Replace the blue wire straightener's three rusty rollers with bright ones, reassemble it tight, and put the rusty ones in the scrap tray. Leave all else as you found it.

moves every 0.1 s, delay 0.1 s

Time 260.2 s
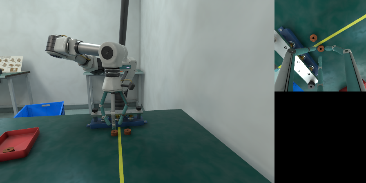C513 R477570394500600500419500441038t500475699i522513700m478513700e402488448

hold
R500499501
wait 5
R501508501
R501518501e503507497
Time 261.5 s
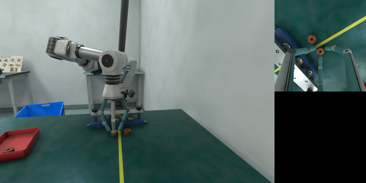C513 R476578394500600500419500441038t500475699i522513700m478513700e402491447

hold
Rt500502500i497498500m503498500
Rt500505500i496497500m505497500
Ri496497500
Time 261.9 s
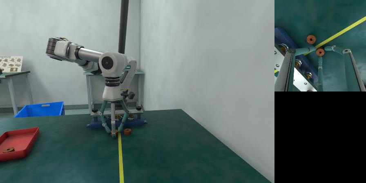C513 R476579394500600500419500441037t500475699i521513700m479513700e402491447

Rt500504500i496497500m505497500
Rt500505500i495497500m505497500
Rt500501500i498499499m502499499
Rt500504498i493496497m507496497
Rt500508497i488493495m512493495
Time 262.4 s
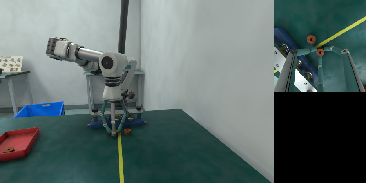C513 R476579393500600500419500441027t500480700i518510700m483510700e402491447

Rt500511497i485492495m515491495
hold
Rt500510497
hold
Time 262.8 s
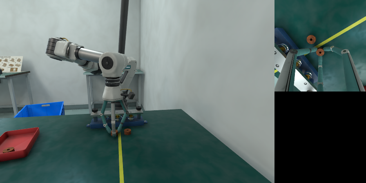C513 R476579393500600500419500441025t500481699i517509699m484509699e402491447

hold
R499489501
R495479501499499500500
R481470499499498499500
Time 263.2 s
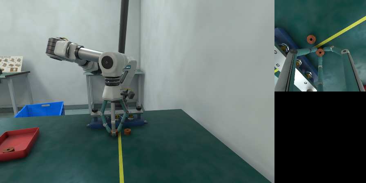C513 R476578393500600500419500441025t500481699i516509699m484510700e402491447

R464468498500497500500
R445471495500497500500e463496514
R433477494501497500500e457500517
R426483493500497500500e454504519
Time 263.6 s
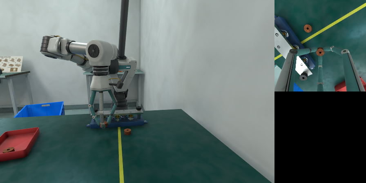C513 R463567392500600500421500438025t500481699i516509699m484510700e393489451

R424487493500496500500e454509520
R424491492500496501500e458512519
R424493492500496501500e462514519
R424494492500497501500e465515518
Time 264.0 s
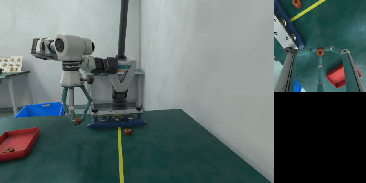C513 R436564389501600500424500435025t500481699i516509699m484510700e377491458

R423496493500497501500e469514519
R423497492500497501500e472515518
R424499493500497501500e476514516
R427502493500497500500e480513514
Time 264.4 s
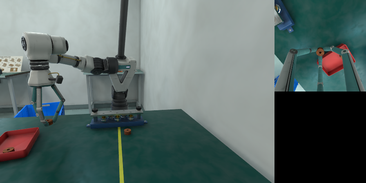C513 R410563386500600500427500432025t500481699i516509699m484510700e364495466

R433505494500496500500
R449510495500496501500
R465512498500497501500
R483509500500498501500
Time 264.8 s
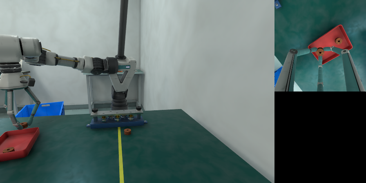C513 R388566383501600500430501429025t500481699i516509699m484510700e357500471

R493504501
hold
hold
hold
